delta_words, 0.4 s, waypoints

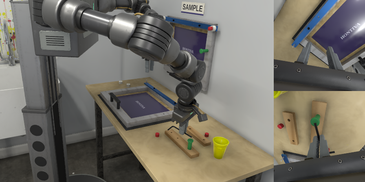R 200 514 860, 3 97 24, -69 20 -69, 5. L 88 433 1423, 0 100 0, -56 0 -83, 40. Base. Camera 602, 1 37 93, 100 -3 0

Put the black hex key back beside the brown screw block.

R right 6 down 29 near 96 tipnear 13 cw 13 tipleft 4 close 5 L right 1 B500500500
